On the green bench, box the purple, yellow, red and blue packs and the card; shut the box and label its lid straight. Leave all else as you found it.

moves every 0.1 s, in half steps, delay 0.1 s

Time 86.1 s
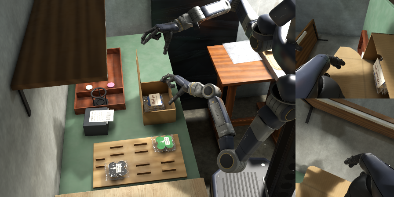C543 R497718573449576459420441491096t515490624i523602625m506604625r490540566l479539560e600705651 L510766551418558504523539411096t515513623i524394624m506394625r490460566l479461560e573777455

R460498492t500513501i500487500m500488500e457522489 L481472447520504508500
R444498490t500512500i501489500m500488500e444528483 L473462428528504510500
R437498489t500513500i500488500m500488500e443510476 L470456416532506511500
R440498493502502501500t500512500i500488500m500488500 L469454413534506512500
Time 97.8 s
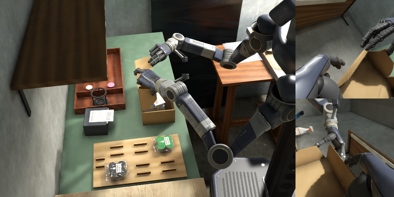C543 R491750581423536447510426434096t516487623i523606624m506607625r490541566l479539560e597776622 L486748546466581548559558444096t515512623i524394624m506394625r490460566l479461560e557755446

R501498498500498500500i500495502 L484502498507504468500t501498500
Rt500502500i500494502 L486506498505504467500t501497500e479472513
Ri500494502 L489508500500504470500t501496501
Rt500502501i500495501 L494506504487500479500
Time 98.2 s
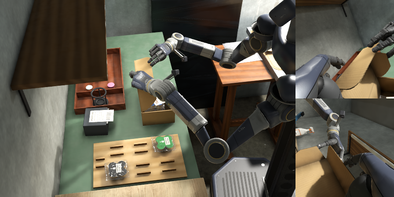C543 R491750581424536447511426434096t515487623i523602625m506607625r490541566l479539560e596775622 L482750545488585551570544444096t516511622i524394624m506394625r490460566l479461560e553749448

Rt499502501i500496501 L497506507474498489500
Rt500501501 L501508509466498492500
Rt501501500 L501508509466498494500
Ri500498500 L500504504479498498500
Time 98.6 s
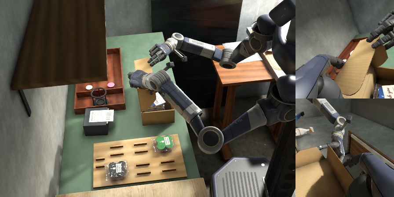C543 R491750581424536447511426434096t515488623i523599626m506607625r490541566l479539560e596776622 L482752547497594534574525437096t516509623i524394624m506394625r490460566l479461560e548739453

hold
Ri500498500 Lt500499500
Ri500496501 L501498498500500500500
hold
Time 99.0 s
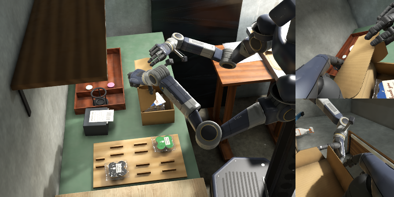C543 R491750581424536447511426434096t515488623i523597626m506607625r490541566l479539560e596776622 L482752547497596528574521436096t516509623i524394624m506394625r490460566l479461560e546735455

Ri500496501
Rt501501500
Rt500500499i500498501
Rt500499499
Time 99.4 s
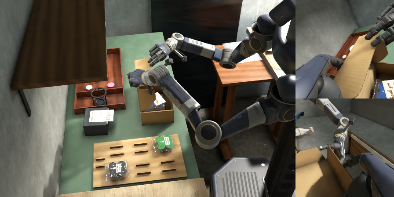C543 R491750581424536447511426434096t516488622i523595627m506607625r490541566l479539560e596776622 L482752547497596528574521436096t515509623i524394624m506394625r490460566l479461560e546735456

Rt500497498i500501500 L503500499
Rt501497499i500502499 Lt501499500
Rt500497499i500503499
Ri500503499
